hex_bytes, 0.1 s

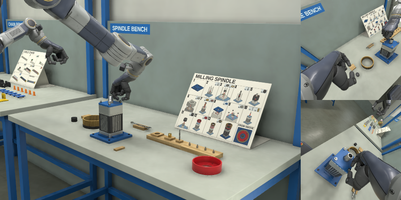R -131 362 1565, 0 100 -1, -81 0 59, 7, tips 17 31 106, 18 63 108, 6 43 74, -10 40 66, -22 39 59. L -459 230 1775, 18 94 -29, -86 1 -51, 8, tips 18 -30 106, 18 -64 108, 6 -43 74, -10 -40 66, -21 -39 59. Base. Camera 1382, 0 22 98, 100 -1 0

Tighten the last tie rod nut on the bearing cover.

801800826800800800EDF800800800800800800800800800800800800800800800800800800800800800E90800800800800800800800800800800800800800800800800800800
